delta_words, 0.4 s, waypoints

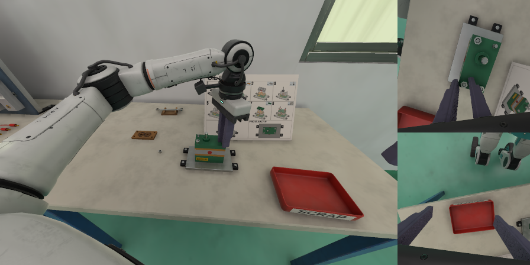R 370 156 112, -1 100 0, -92 -1 40, 128. L 86 309 343, 0 100 0, -35 1 94, 21. Base. Head 24 38. Camera 429, 0 62 78, 100 0 0

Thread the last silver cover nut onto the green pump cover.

R right 0 L left 7 up 31 away 2 ccw 4 B500500500 E500500
